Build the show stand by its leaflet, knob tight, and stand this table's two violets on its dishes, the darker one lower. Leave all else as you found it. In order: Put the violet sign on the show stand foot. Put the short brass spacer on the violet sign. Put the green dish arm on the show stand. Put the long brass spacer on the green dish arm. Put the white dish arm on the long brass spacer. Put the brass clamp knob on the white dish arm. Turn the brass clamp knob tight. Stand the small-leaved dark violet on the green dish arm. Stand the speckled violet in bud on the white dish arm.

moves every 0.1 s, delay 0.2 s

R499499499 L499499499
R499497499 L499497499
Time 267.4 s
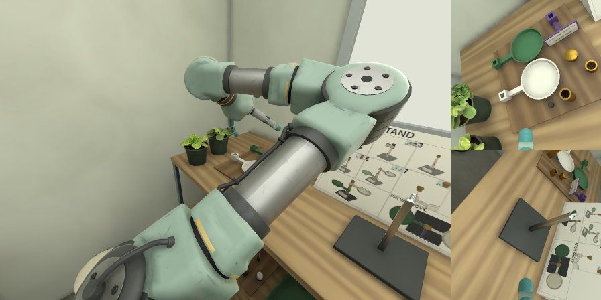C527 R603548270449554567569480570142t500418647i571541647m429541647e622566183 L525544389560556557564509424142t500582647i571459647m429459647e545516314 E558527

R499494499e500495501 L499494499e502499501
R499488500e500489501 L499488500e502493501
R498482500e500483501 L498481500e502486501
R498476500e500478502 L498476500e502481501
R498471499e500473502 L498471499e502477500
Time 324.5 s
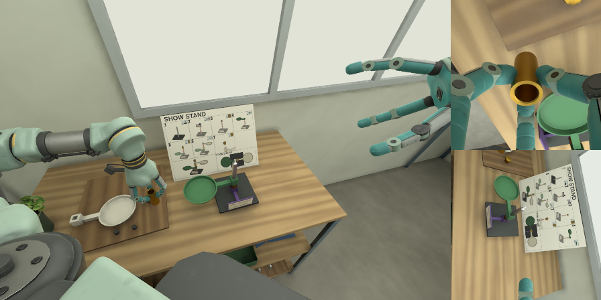C542 R563543321421554527520480596142t500418647i571541647m429541647e627561259 L448623340501600500453500588022t500519646i516491646m484490646e382560314 E525542

L565467526
L565467527
L565467527
L564467527501500500500
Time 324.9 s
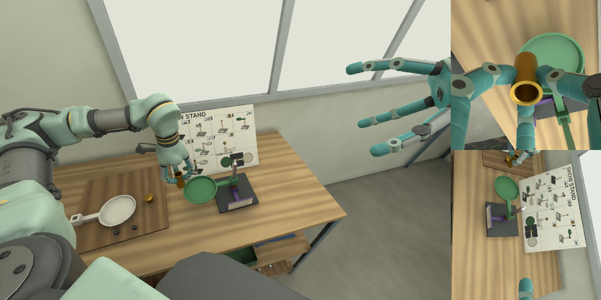C542 R563543321421554528520480596142t500418647i571541647m429541647e627561259 L470612350500600500453500588022t500519646i516491646m484490646e402559333 E525542

L564468526
L564469526
L563474526
L558482524
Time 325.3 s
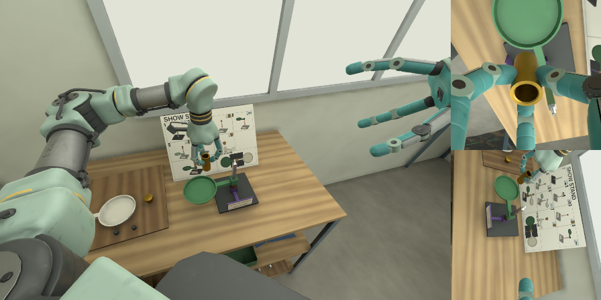C542 R563543321421554527520480596142t500418647i571541647m429541647e627561259 L489603358500600500453500588022t500519646i516491646m484490646e424553343 E525542

L541499516
L522513508
L506515502
hold
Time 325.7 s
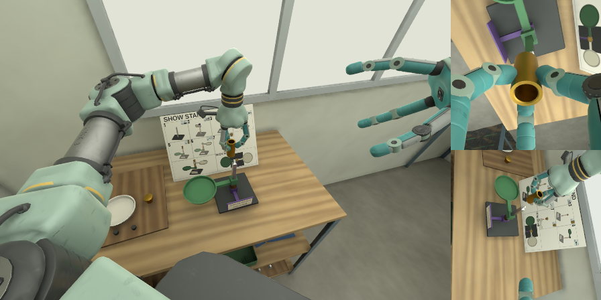C542 R563543321420554528520480596142t500418647i571541647m429541647e626561259 L508599366500600500453500588022t500519646i516491646m484490646e440551347 E525542

L498501499
hold
Lm527517481
hold
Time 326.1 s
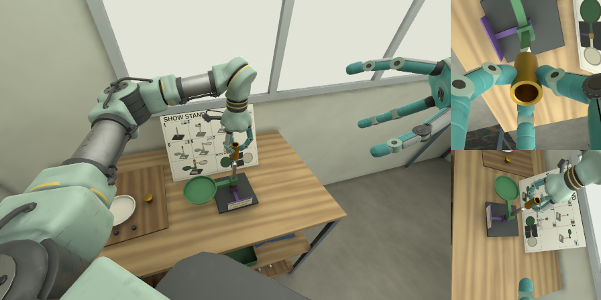C542 R563543321421554528520480596142t500418647i571541647m429541647e627561259 L508602366500600500453500588022t500519646i516491646m484490646e441553347 E525542

L500502499
L500509499
L500515499
L500517498
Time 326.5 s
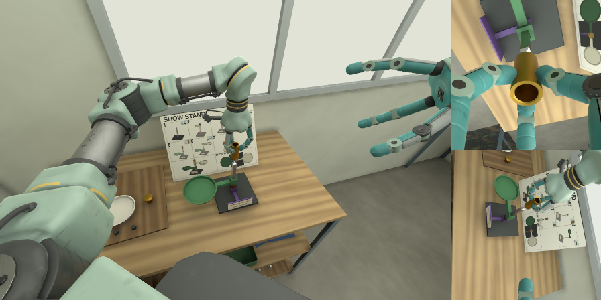C542 R563543321420554528520480596142t500418647i571541647m429541647e627561259 L508603367500600501453500588022t500519646i516491646m483491646e440553347 E525542

L500517498
L500517499
L499520499
L499524499
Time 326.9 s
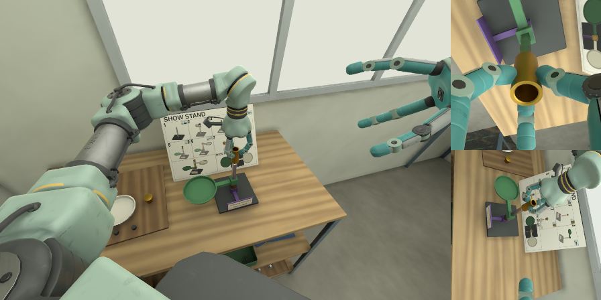C542 R563543321420554528520480596142t500418647i571541647m429541647e627561259 L509609367500600500453500588022t500519646i516491646m483491646e441558347 E525542

L499532499
L500538499
L500538499
L500532499
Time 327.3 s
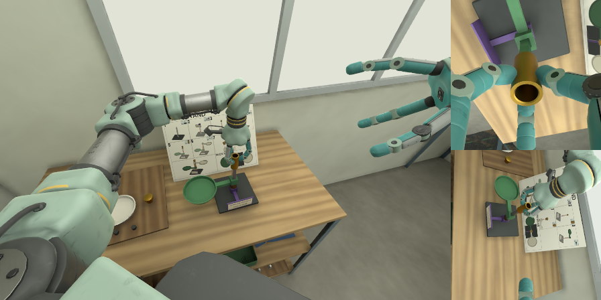C542 R563543321420554528520480596142t500418647i571541647m429541647e627561259 L508619367500600500453500588022t500519646i516491646m483491646e440564347 E525542

L500523499
L500516499
L500510499
hold
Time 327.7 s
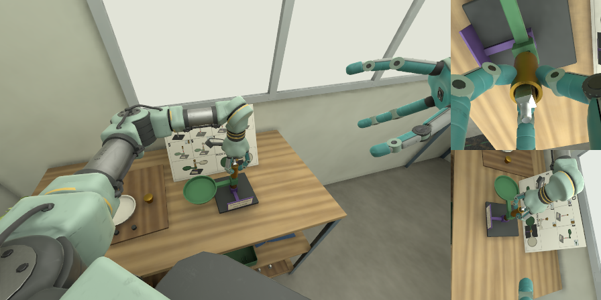C542 R563543321421554528520480596142t500418647i571541647m429541647e627561259 L509630367500600500453500588022t500519646i516491646m484491646e441570346 E525542

hold
hold
Lt500480490i474513484m525515484
L500497499t500491496i487506494m512507494
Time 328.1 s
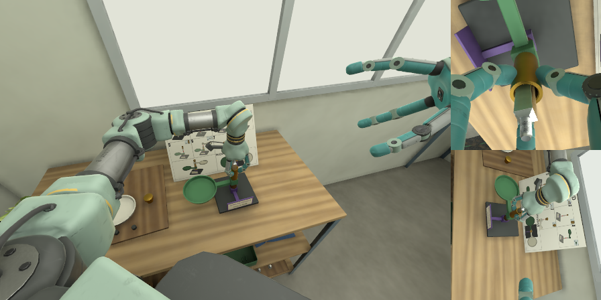C542 R563543321420554528520480596142t500418647i571541647m429541647e627561259 L509631367501600501453500588022t500519646i516491646m484491646e441571346 E525542

L500487498t500501500i500500501m500500501
L500474498t500502500i501499500m499499500
L500457499t500502499i502499499m498499499
L496446498501502500500t500503500i502499499m497499499
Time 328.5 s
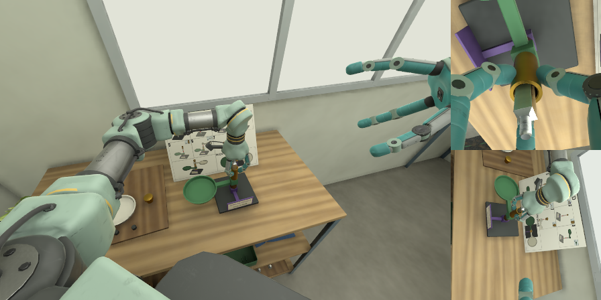C542 R563543321420554527520480596142t500418647i571541647m429541647e627561259 L509630367500600500453500588025t500521646i518490647m482490647e441569346 E525542

L480451494503510500500t500510500i509495499m491495500
L461464489507520501500t500518501i516491500m484491501
L441483484510530502500t500524501i521488501m479488501
L429497482513537504500t500526500i523486500m477487500
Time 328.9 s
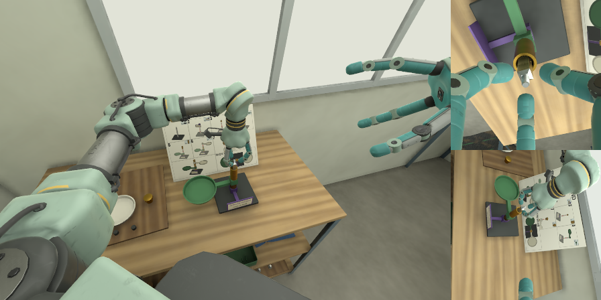C542 R563543321420554528520480596142t500418647i571541647m429541647e627561259 L505614366501600503459497591039t500528646i523487646m477487646e434559346 E525542

L422508481512540506500t500526500i524486500m476486500
L421514481510541507500t500526500i524486500m476486500
L422517481508541508500t500523500i523487499m477486499
L423519481506540509500t500513500
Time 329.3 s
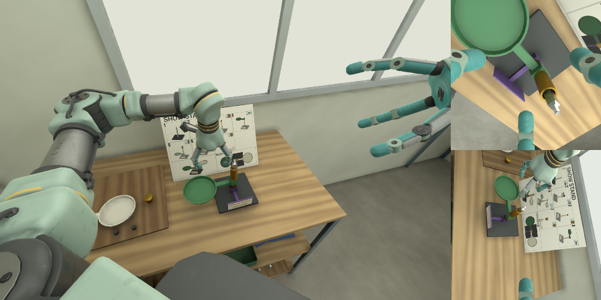C542 R563543321420554528520480596142t500418647i571541647m429541647e627561259 L478614361500598519508481598113t500566647i555468647m445468648e409556337 E525542

L423519481504540510500t500507500
L423519481501540510500t500504500i503498500
L423518482499540510500m499500500
L423518483497540510500t500500499
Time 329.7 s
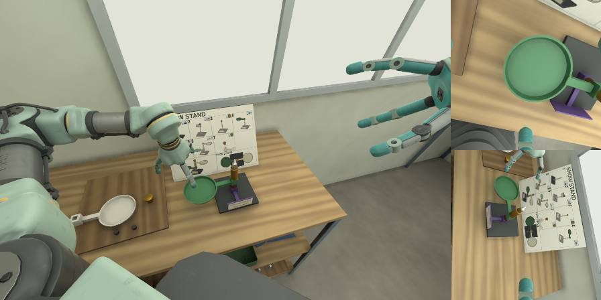C542 R563543321420554528520480596142t500418647i571541647m429541647e627561259 L452621355500597524554479582142t500581647i570459646m430459646e385557318 E525542

L423518483494541509500
L423518484492541508500
L423518484490541507500
L424519485489541506500e484496462
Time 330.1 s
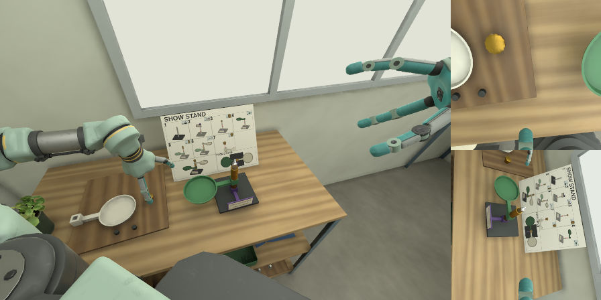C542 R563543321421554528520480596142t500418647i571541647m429541647e628561259 L428627350500598520584489553142t500581646i571459647m429459646e370556296 E525542

L429523486488539504500e489497473
L437528487489535502500e495499486
L457532490492524501500t500500501e500500499
L478532494496513501500e502502508
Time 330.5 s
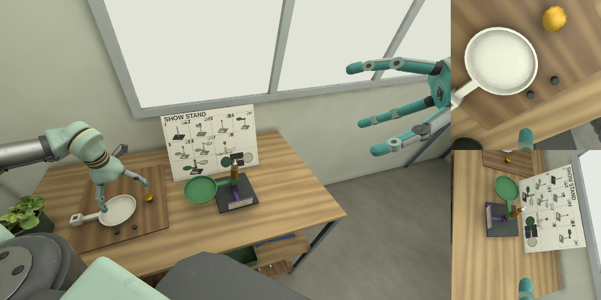C542 R564543322421554528520480596142t500418647i571541647m429541647e628561259 L400636345501600504600499504142t500581646i571459647m429459646e365555285 E525542

L494522497
hold
L501501499
hold
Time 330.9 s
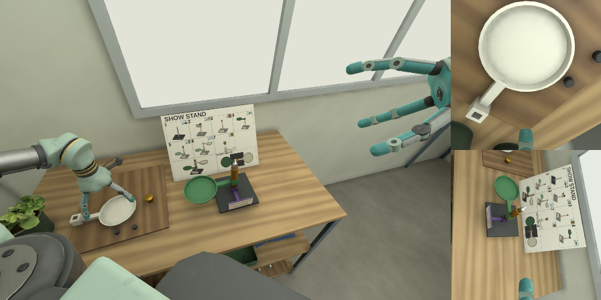C542 R564543322421554527520480596142t500418647i571541647m429541647e628561259 L394644344500600500600500493142t500581647i571459647m429459646e366555286 E525542

hold
hold
L500507499
L501516499
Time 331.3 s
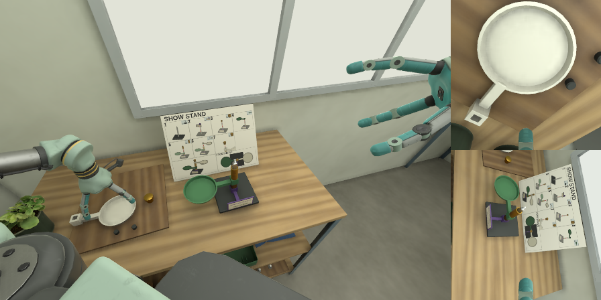C542 R564543321421554528520480596142t500418647i571541647m429541647e628561259 L394645344500600501600500493142t500581647i571459647m429459646e366555286 E525542

L501525498
L501529498
L501528498
L501524498
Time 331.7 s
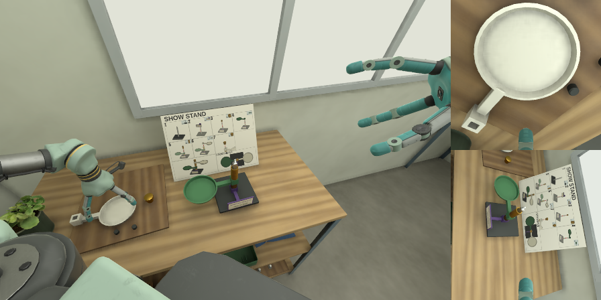C542 R564543322421554528520480596142t500418647i571541647m429541647e628561259 L394651344500600500600500493142t500581647i571459647m429459646e367556290 E525542

L500519498
L500516498
L500510498
hold
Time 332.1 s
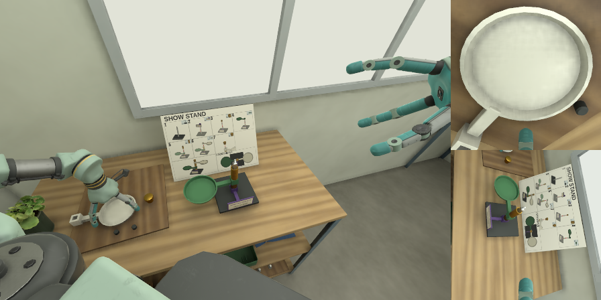C542 R564543321421554527520480596142t500418647i571541647m429541647e628561259 L394659343500600500600500493142t500581647i571459647m429459646e369557293 E525542

hold
hold
L500498499500501500500t500496500i496502500m504502500
Li496503500m505503500
L500499499500501500500t500496500i496502500
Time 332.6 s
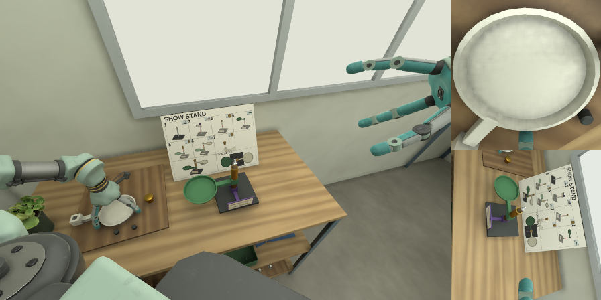C542 R564543321421554528520480596142t500418647i571541647m429541647e628561259 L394662343500600500600500493142t500580647i570460647m430460647e369558294 E525542

L501499499t500497500i496502500m504502500
Lt500497500i496502500m504502500
Li496502500m504502500
Lt500497500i497502500m504502500
Lt500500499i497502500m499500500
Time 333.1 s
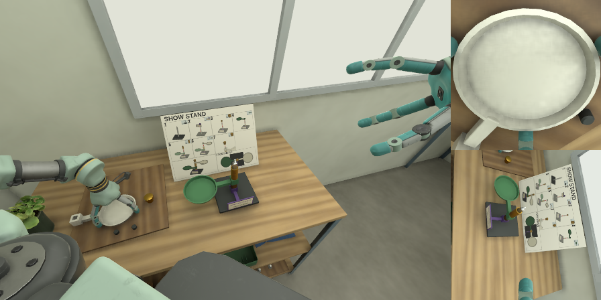C542 R564543321421554527520480596142t500418647i571541647m429541647e628561259 L394662343500600500600500492129t500574647i562464647m438464646e369558295 E525542

Lt500496501i494504502m507504502
L500496499t500484503i479512503m523513503
L500485499t500472503i465520500m538522500
L503472499500499500500t500468501i460522497m541524497
L514456501
L529447504
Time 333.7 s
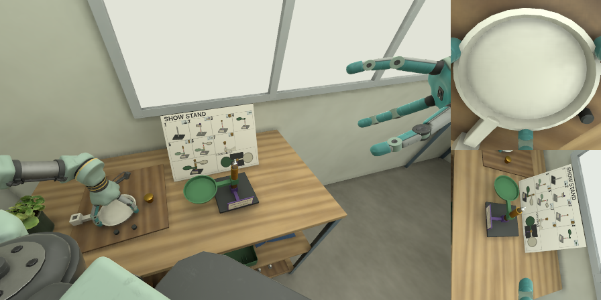C542 R564543321421554527520480596142t500418647i571541647m429541647e628561259 L394660343500600500600500492124t500572647i559466648m440465647e368557292 E525542

L547448508i462521498
L561455510
L569462512
L572464512
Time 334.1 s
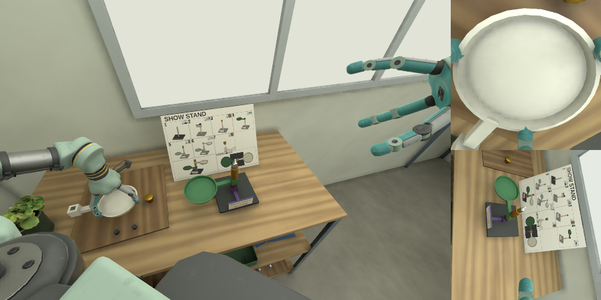C542 R564542322421554528520480596142t500418647i571541647m429541647e628561259 L408642346500600501600500493124t500572647i559466647m440465647e369556294 E525542

L572465512500501500500m539525498e527504549
L572464511e533500552
L571464511e539497554
L572464511e544494554
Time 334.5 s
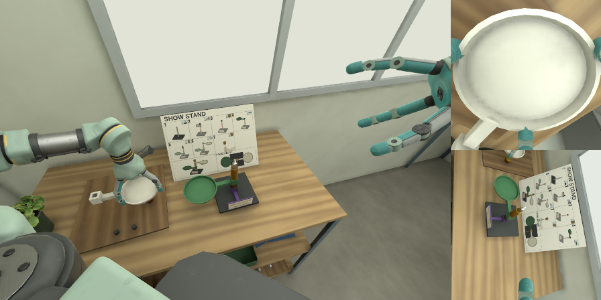C542 R563543321421554527520480596142t500418647i571541647m429541647e627561259 L429632350500600500600500492124t500572647i559466647m440465647e377558308 E525542

L572465512e549493553
L572464512e556489551
L572465512e558486547
L572466512
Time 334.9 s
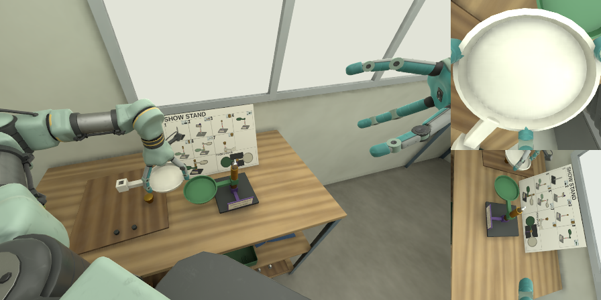C542 R563543321421554528520480596142t500418647i571541647m429541647e627561259 L454620354500600500600500492124t500572647i559466647m440465647e393555326 E525542

L573469511500501500500
L575472512
L577478512t500469502
L578483513m538526498
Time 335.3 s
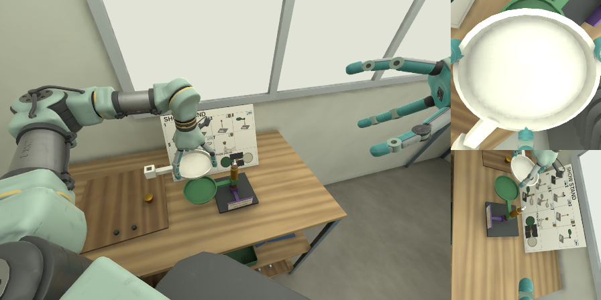C542 R563543321421554527520480596142t500418647i571541647m429541647e627561259 L479609359500600500600500491124t500572647i559466647m440465647e414550339 E525542

L578489513
L578493513
L578495513501501500500
L578497513
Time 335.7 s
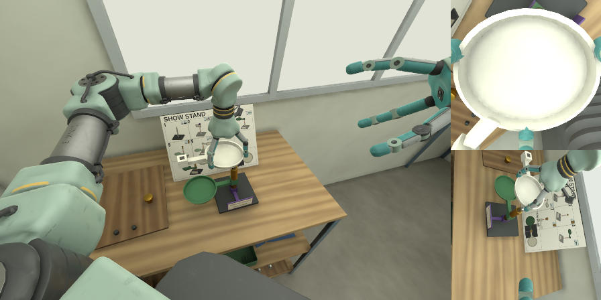C542 R563543321421554528520480596142t500418647i571541647m429541647e627561259 L509604364500600500600500491124t500573647i558466647m440466647e440547347 E525542

L576500513
L570504512
L551514508
L529521504
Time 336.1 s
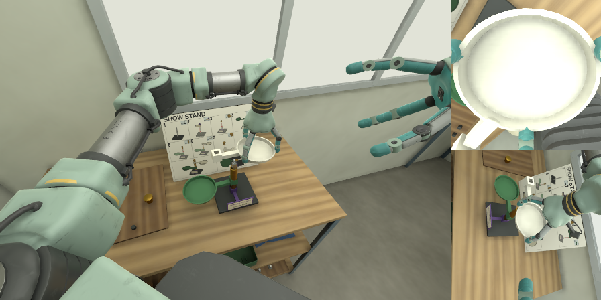C542 R563543321421554528520480596142t500418647i571541647m429541647e627561259 L532604368500600500600500490124t500573647i558466647m440466647e469546346 E525542

L510518502501500499500
L500509501
Lt500468502i463522498
hold
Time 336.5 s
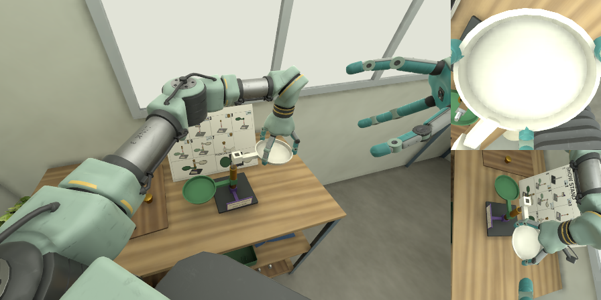C542 R563543321420554528520480596142t500418647i571541647m429541647e626561259 L543610370500600500600500490124t500573647i558466647m440466647e476550344 E525542

hold
hold
hold
hold
